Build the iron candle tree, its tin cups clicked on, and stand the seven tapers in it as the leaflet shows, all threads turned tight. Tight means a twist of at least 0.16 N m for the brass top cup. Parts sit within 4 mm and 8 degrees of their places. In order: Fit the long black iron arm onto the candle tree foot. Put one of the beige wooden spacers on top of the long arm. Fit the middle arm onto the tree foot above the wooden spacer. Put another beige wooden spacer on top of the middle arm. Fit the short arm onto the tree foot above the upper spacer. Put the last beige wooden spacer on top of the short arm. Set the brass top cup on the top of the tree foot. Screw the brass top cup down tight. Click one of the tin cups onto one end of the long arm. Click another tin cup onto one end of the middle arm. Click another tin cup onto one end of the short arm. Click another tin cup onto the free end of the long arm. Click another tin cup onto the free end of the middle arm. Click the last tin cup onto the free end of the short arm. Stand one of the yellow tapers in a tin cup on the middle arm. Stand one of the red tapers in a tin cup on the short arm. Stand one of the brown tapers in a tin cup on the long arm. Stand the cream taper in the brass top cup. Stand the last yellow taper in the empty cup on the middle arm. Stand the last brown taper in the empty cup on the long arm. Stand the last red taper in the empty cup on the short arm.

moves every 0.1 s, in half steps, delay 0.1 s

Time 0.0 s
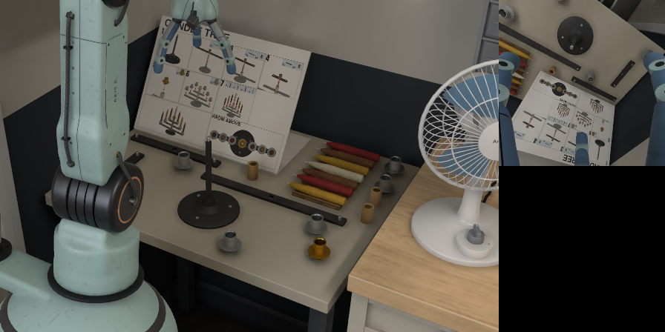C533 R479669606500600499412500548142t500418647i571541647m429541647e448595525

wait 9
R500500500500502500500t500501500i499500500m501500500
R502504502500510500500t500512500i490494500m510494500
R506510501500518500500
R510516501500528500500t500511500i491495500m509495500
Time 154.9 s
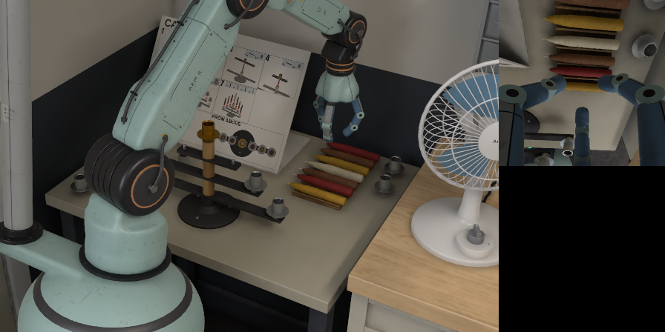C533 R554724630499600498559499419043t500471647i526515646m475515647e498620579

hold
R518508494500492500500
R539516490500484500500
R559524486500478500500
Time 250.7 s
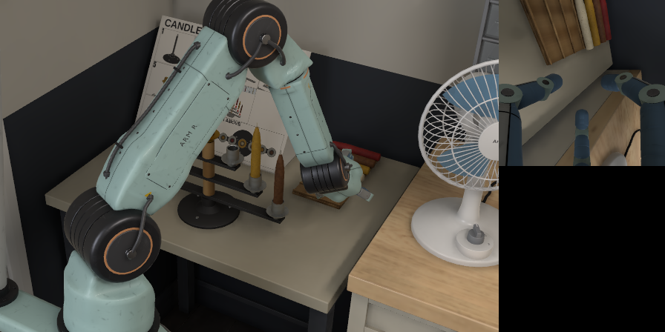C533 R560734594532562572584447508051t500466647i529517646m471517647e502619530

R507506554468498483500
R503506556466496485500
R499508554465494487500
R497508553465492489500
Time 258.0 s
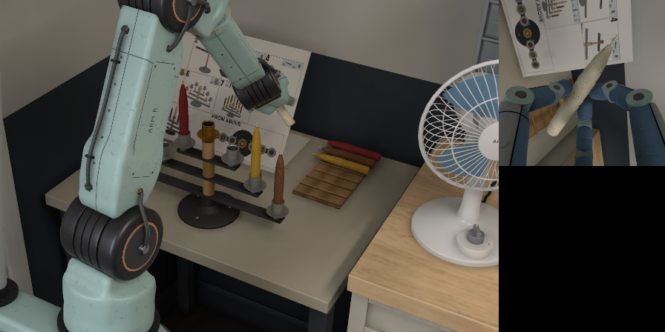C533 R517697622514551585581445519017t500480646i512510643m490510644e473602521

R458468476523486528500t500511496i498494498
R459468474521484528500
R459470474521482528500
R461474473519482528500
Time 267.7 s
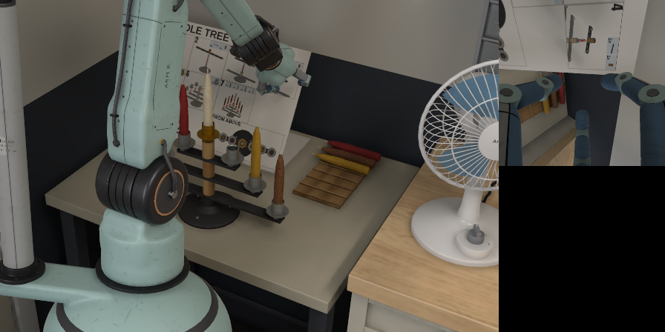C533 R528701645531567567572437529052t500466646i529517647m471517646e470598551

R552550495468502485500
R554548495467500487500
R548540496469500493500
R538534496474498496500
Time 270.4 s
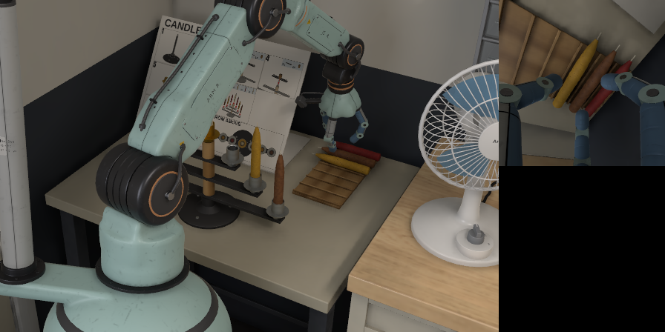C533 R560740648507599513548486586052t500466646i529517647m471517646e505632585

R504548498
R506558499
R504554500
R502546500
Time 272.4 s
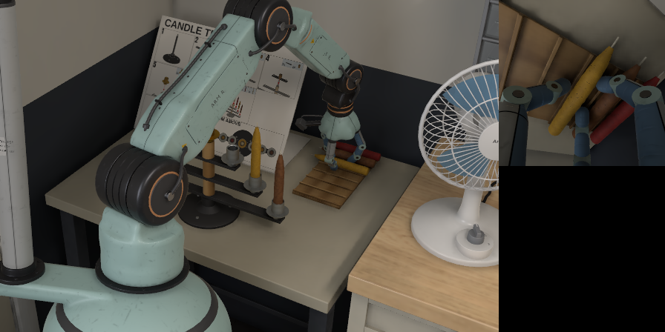C533 R561755647507599512548486586036t500477646i524514647m475515647e509640589

Rt500503501
Rt500499501i497498499m502499500
Rt500502499i492495497m506496498
Ri491495496m507495497
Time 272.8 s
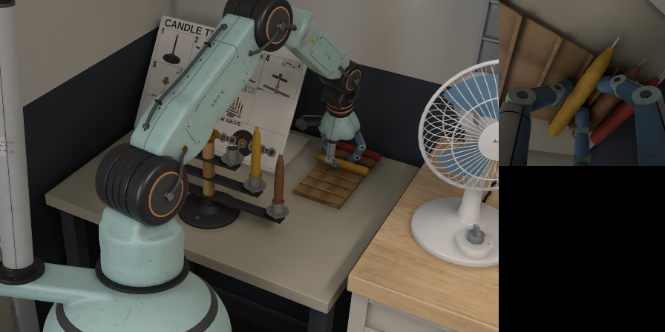C533 R561755647507599512548486586035t500480646i524514647m475515647e509640589

Rt500504498i493495497m507495497
Rt500505499i497496499m504497499
Rm502497500
Ri497495499m502497499
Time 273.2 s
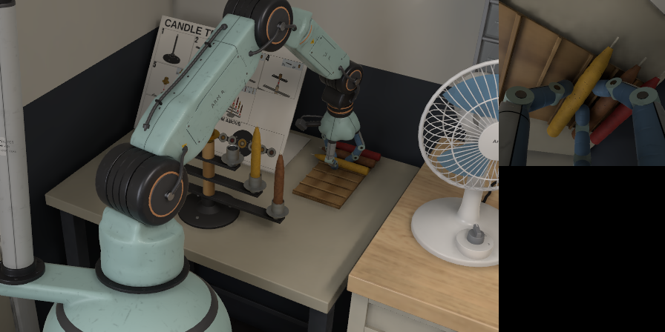C533 R561755647507599512548486586027t500480645i518512645m480512645e509640589

Rt500505498i497494498m503496499
R500502502
R500480502t500506497i496493497m503495498
R498450498502502500500t500509497m504494498
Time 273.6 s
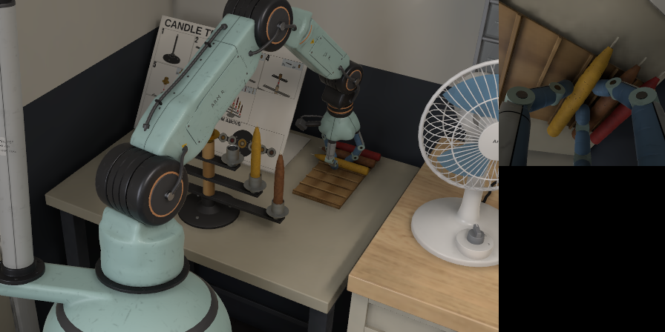C533 R561755647507599512548486586026t500480646i518512645m481512645e509640589

R493422485506510501500t500511496i494492497m505493497
R487408473512518503500
R479410468518524502500t500512495i493491497m505492497
R469420469522526502500
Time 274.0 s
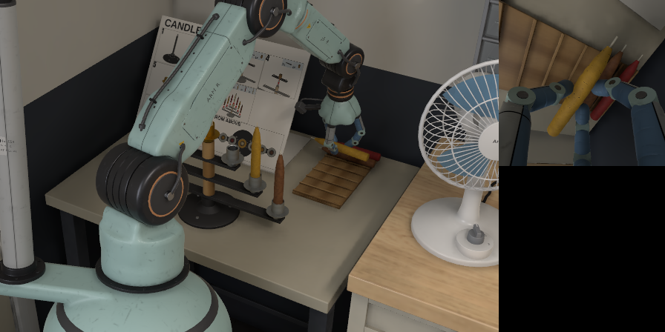C533 R560743645507599515553483583025t500481646i518511645m482511645e504629583

R463430471522528502500
R460438476522528502500t500511495i494490496
R452440482522528504500
R449444489522528504500
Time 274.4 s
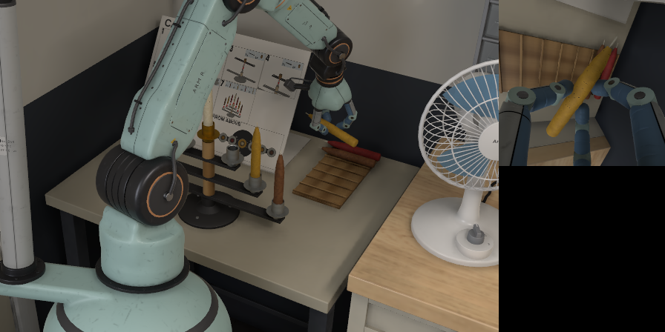C533 R553726639511595530568471567024t500480646i517511646m482511645e493613571

R443444497524528502500i495490496m503492498
R440448504524526502500
R432450508524526504500
R433452512524526504500
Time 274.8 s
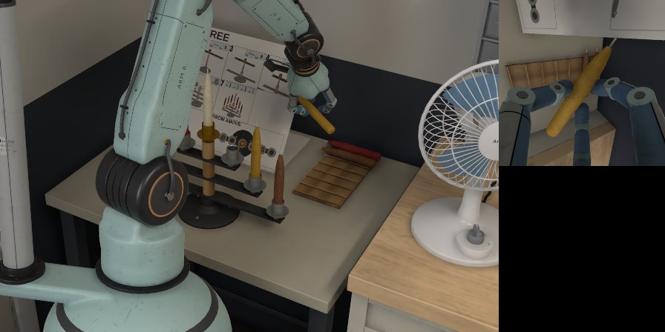C533 R542713638518588543581462545024t500480646i517510646m482511645e481604560

R431456517526524504500i496490496m502493497
R431460517526524504500
R429464517526526504500
R427468519524526504500
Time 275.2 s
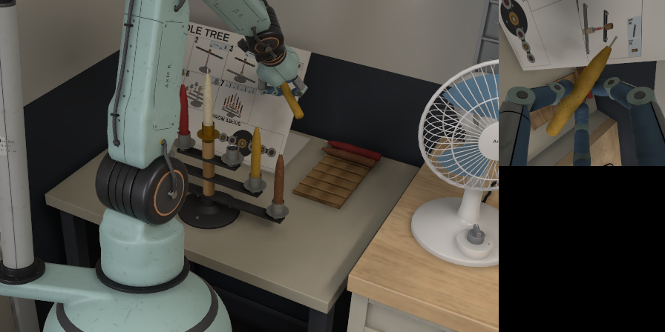C533 R525702642527578557589457517024t500480646i517510645m482510645e470598550

R429474519524526504500t500513494i496491497m501492499
R431476517524526502500
R429478515526526502500
R431482511526526502500
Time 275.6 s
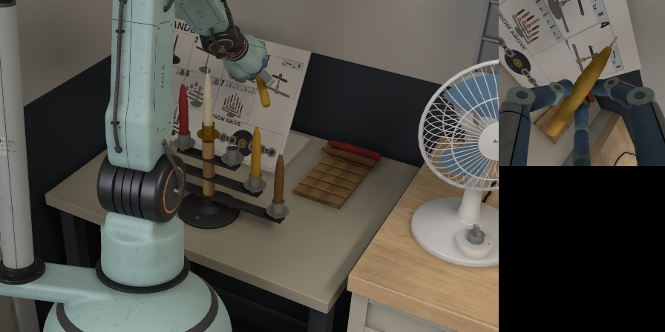C533 R510696646538567564590458490025t500480646i517510645m481510645e464596544

R430488505524526502500
R430492499524526502500
R433498492524526502500
R434502486524528502500
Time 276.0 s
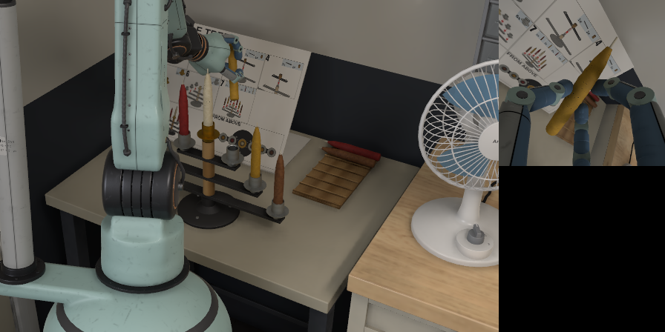C533 R495692647551555566586462465024t500480646i517510645m481510646e463596543

R436506478524528500500
R437510472526526498500
R440516463526526496500
R444520459526526496500
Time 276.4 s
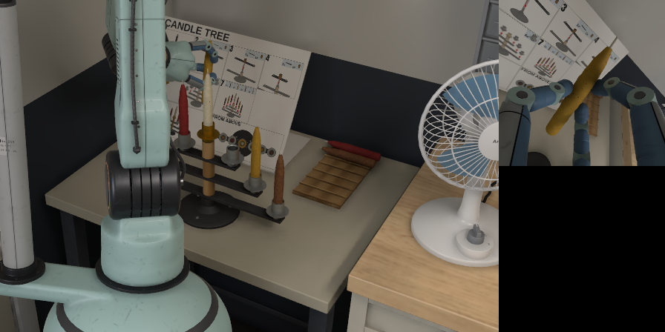C533 R481693642565542564576471442024t500480646i517510645m481510646e460598551

R445520453528524493500
R449522449529522491500
R453524444529522489500
R456524442529520489500
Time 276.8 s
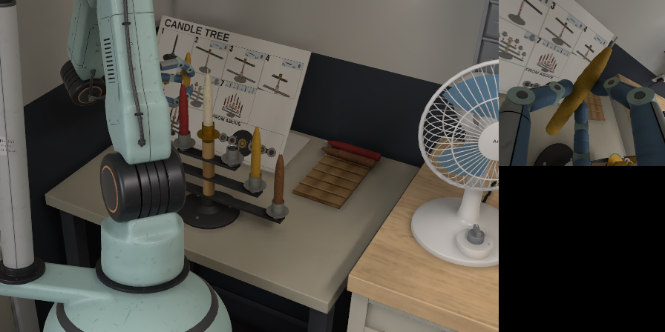C533 R470696632577526558563482425024t500480646i517510646m481510646e449604563

R458524440529516489500
R464522441527514487500
R473518452521512490500
R483514465516510495500
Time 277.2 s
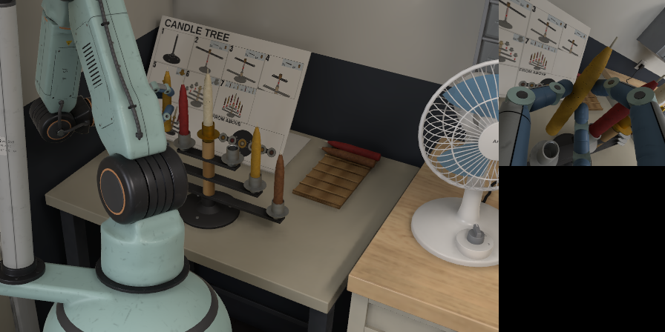C533 R461700618585506553553495415024t500480646i517510646m481510646e432613573

R492510483508506497500
R500504496
hold
hold
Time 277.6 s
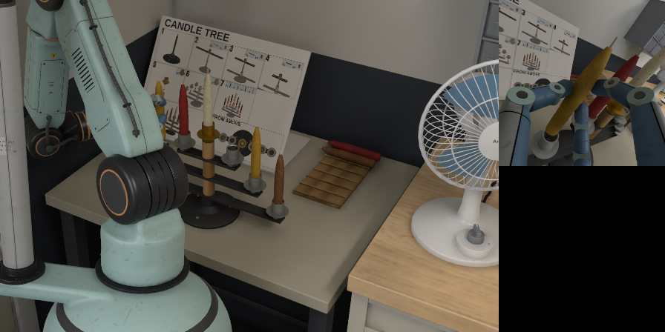C533 R458702614587500549549500413024t500480646i517510646m481510646e426618576

R504510500496500500500
R508520499494500499500
R506520499
R502516500
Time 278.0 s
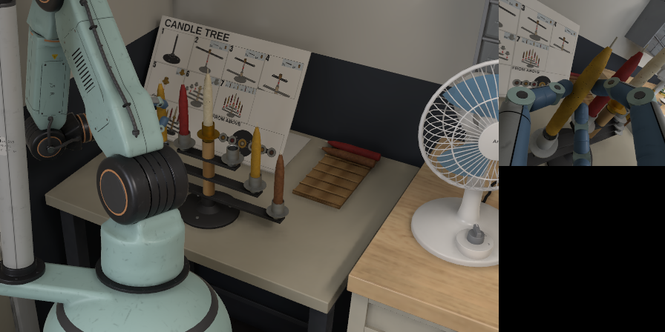C533 R459703614587501549549499413024t500480646i517510646m481510646e425619577

R500514500
R500514500
hold
R500502500
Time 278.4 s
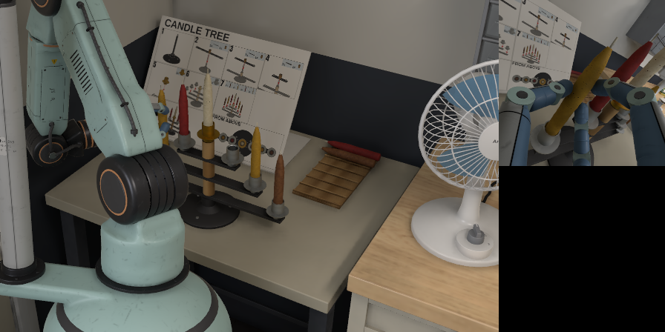C533 R459707613587500549549498413024t500480646i517510646m481510646e423622579

hold
hold
R500510500
R500520500
R500522500
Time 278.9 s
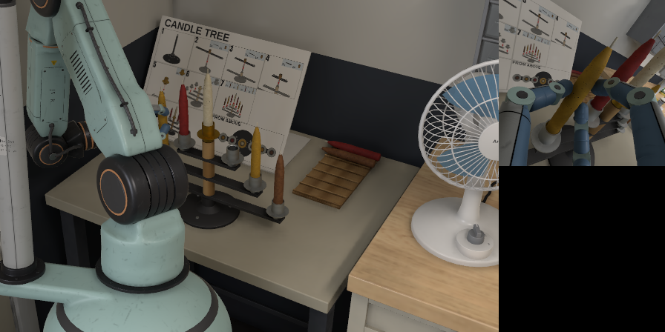C533 R459708613587501549549498413024t500480646i517510646m481510646e423623580

R500516500t500510496i497494498m502495498
R500510500t500503498i499498499m500498499
Rt500499500i501500500m499500500
Rt500497500i503501500m497501500
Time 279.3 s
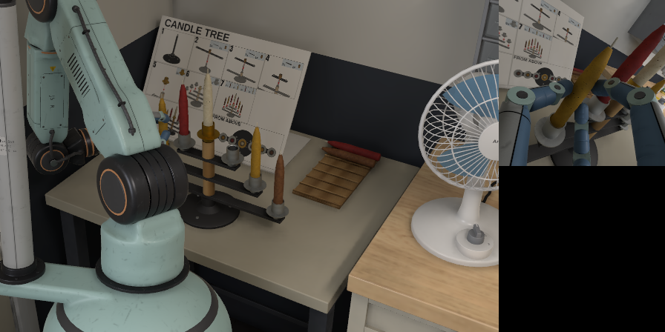C533 R459712613587500549549497413025t500480646i517511646m481510645e421626582

Rt500495500i505502500m495502500
Rt500493500i507503501m493504501
Rt500494500m494504501
Rt500497500m498502501
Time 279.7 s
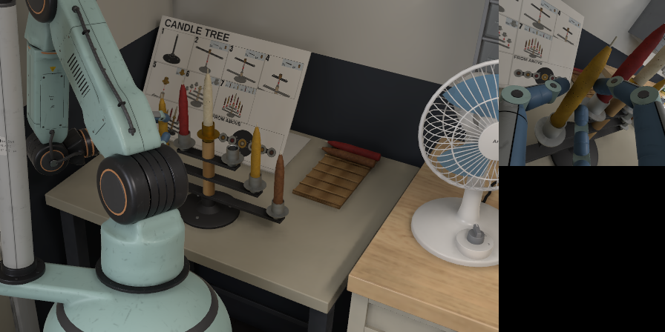C533 R459712613587501549549497413034t500474646i521512646m477512645e421626582

R496500498t500494500i506504500m495503500
R475500486i505503500m496503500
R454496478498498502500
R444482505491490507500
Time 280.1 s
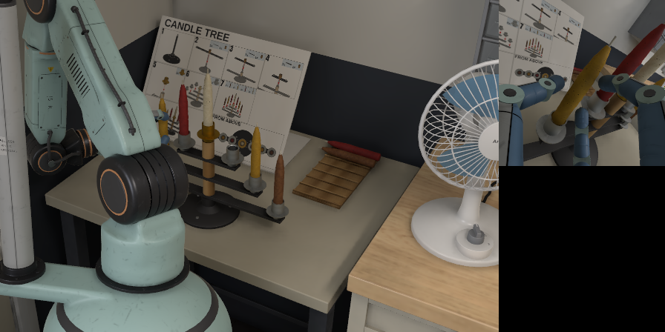C533 R457712612587501549549498413048t500467646i527516646m472516646e419626581

R452466541481482512500
R476458567477476514500
R497456579475474514500
R516456583475472512500
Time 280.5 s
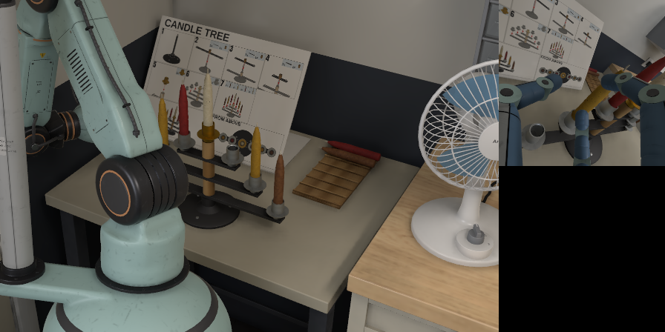C533 R447706619580514558559492420051t500466646i529517646m471517646e425616572

R532458583475472512500
R549464578475472510500
R563470570475470510500
R572478558475470508500
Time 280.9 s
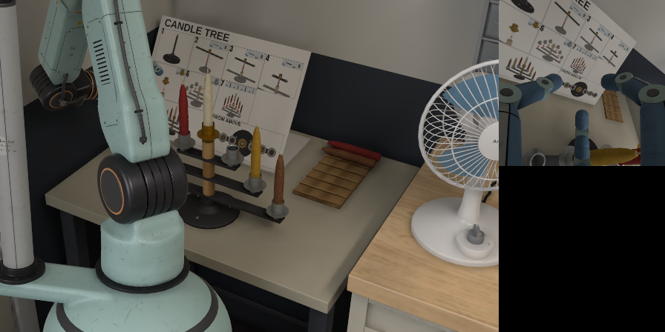C533 R453699637566533568574484435052t500466646i529517646m471517646e446604563

R579482547476470506500
R588486538476470504500
R591490526474470502500
R594494513474470498500
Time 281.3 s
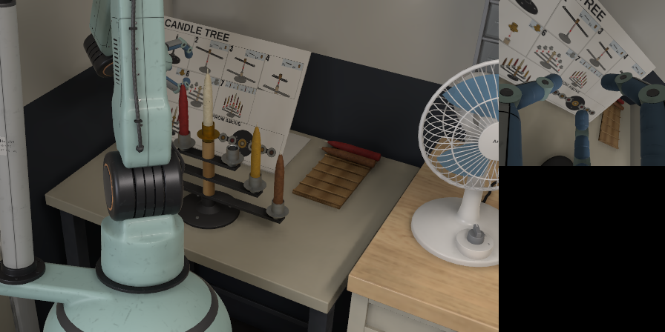C533 R469695649549549572587478456052t500466646i529517646m471517646e460598550

R593498505476470496500
R594502499476472496500
R598508495473472494500
R598516491473474492500
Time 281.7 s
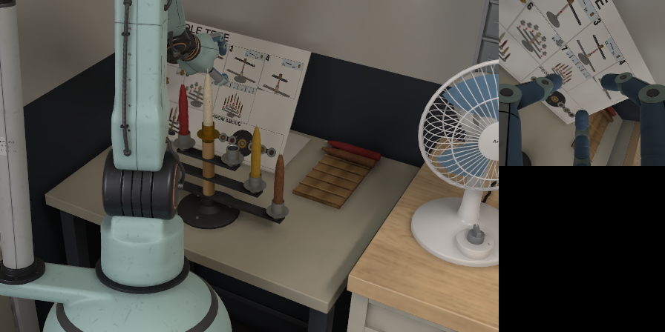C533 R489695650533563571594471482052t500466646i529517646m471517646e463596543

R601522486471474493500
R599526485471476493500
R601532482473476492500
R599538483473476494500
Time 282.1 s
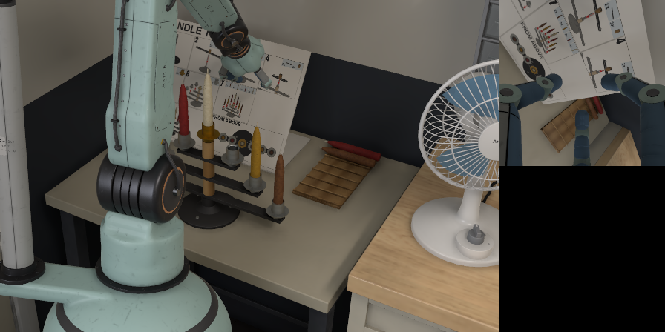C533 R511699648523575561593465508052t500466646i529517646m471517646e466597548

R599542485471474495500
R594546491471474495500
R588548496473474494500
R581548502475474494500
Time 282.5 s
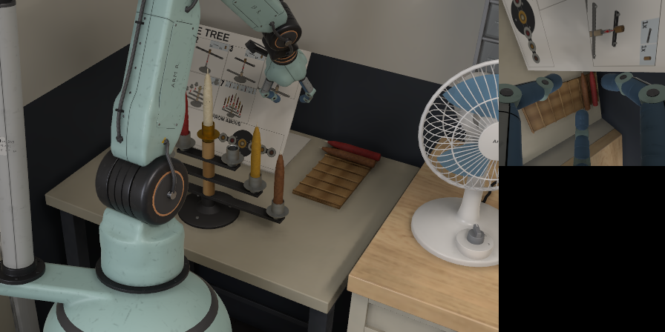C533 R532709644515586548588466534052t500466646i529517646m471517646e478603559

R573550509475472494500
R568554518477470494500
R565556524477470494500
R559556529479470494500
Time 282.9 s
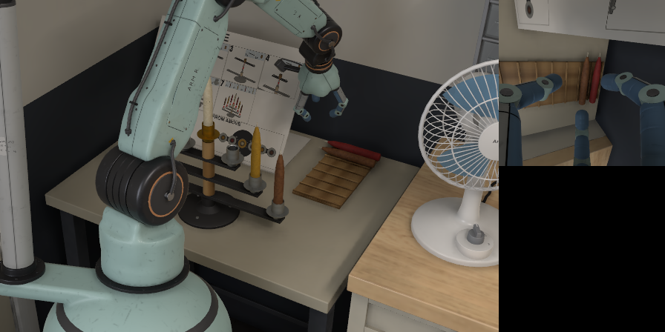C533 R548720645508594534576472558052t500466646i529517646m471517646e492613571

R555558531479470492500
R551556533479472492500
R545554534481472494500
R537544527486478495500
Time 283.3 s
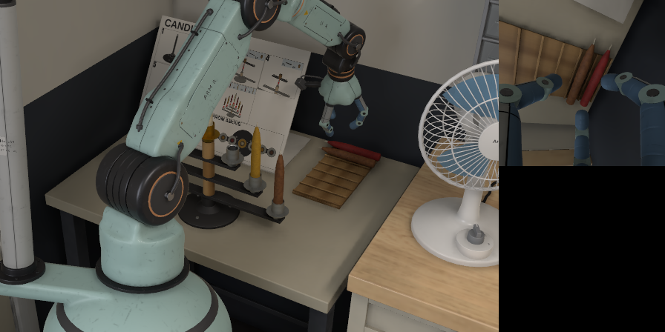C533 R561733651506598520560480578052t500466646i529517646m471517646e504629583

R526530518489484495500
R511514509
hold
R500500500
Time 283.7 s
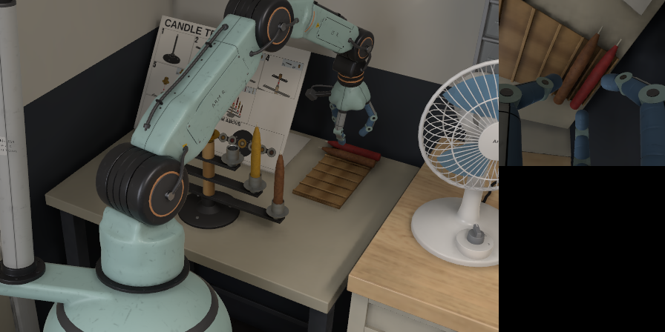C533 R566740655507599512549486586052t500466646i529517646m471517646e509641589

hold
R500504500
R498522498
R496546496
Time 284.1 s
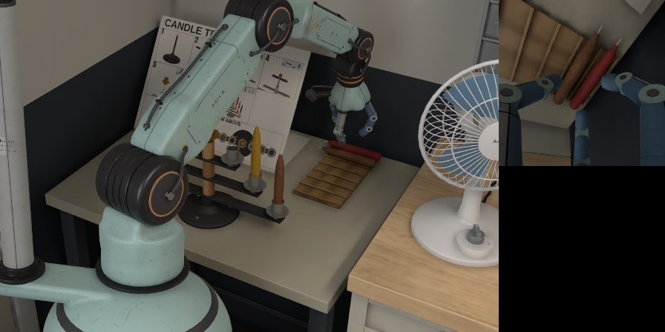C533 R567740655507599512549486586052t500466646i529517646m471517646e509641589

R496558498
R498558498
R498546500
R498532500
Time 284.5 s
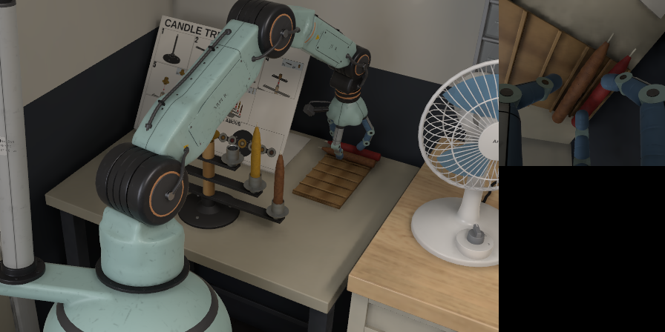C533 R566752655507599512549486586052t500466646i529517646m471517646e511645591

R500518500
hold
Rt500503501i496498500m504498500
hold
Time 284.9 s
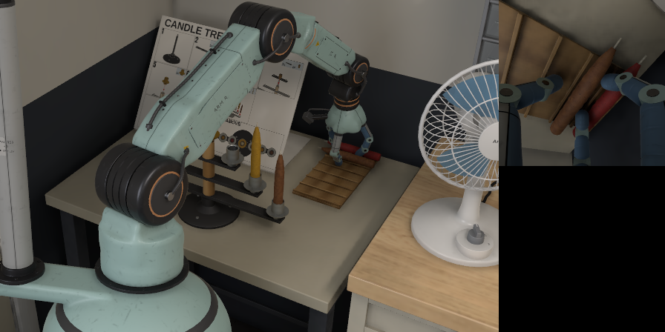C533 R566755655507599512549486586051t500467646i529517646m471517646e511647592

Rt500503501i496498500m504498500
Rt500504500i496498500m504497500
Rt500504500i496497500
Rt500504500i496497500m504497500
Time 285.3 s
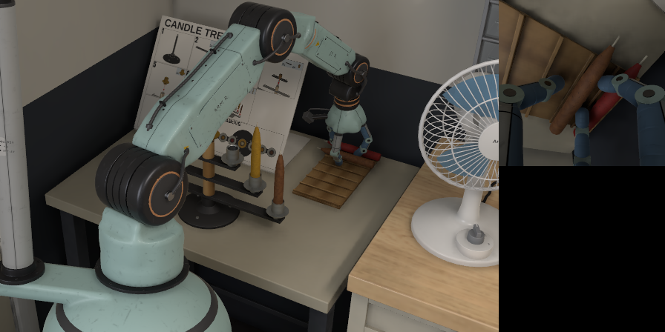C533 R565755654507599512549487586044t500469646i525515647m474515646e511647592

Rt500504501i500499500m504497500
Ri501500500m504497500
Rt500503501m504497500
Rt500504500m505496500
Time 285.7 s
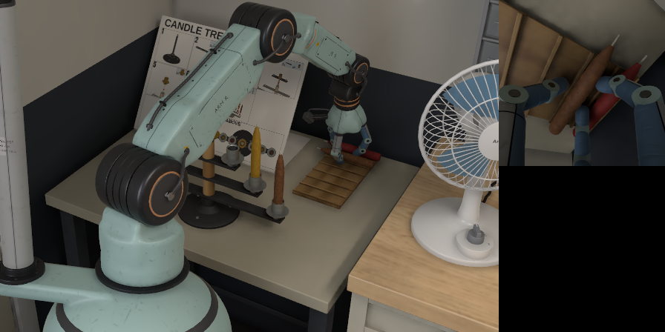C533 R566755655507599512549486586037t500474646i523514647m477514647e511647592

Rt500505500
Rt500504500m505496499
Rt500504501m506495499
Rt500499501m506495499
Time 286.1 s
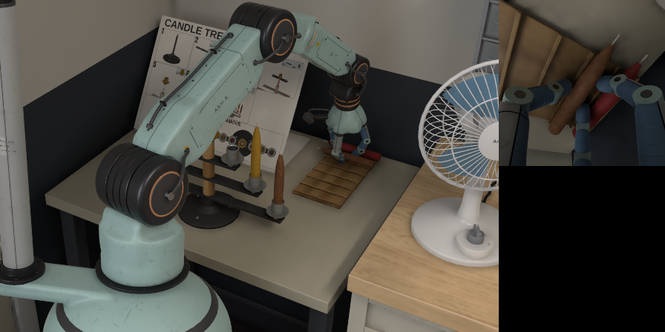C533 R566755655507599512549486586032t500479646i524514647m480513648e511647592

hold
Rm506494499
Rt500498500m506494499
Rm506494499
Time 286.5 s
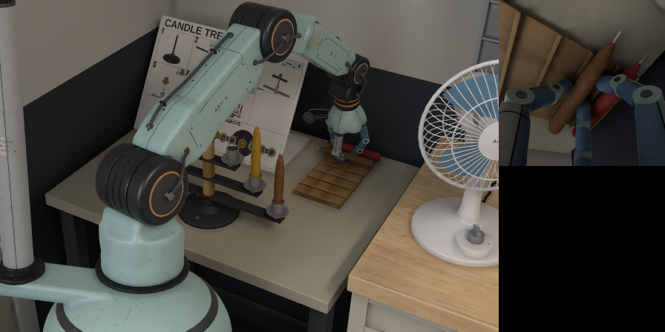C533 R566755655507599512549486586030t500479646i524514647m484512648e511647592

Rm507494498
Rm507493498
hold
Rm506493499
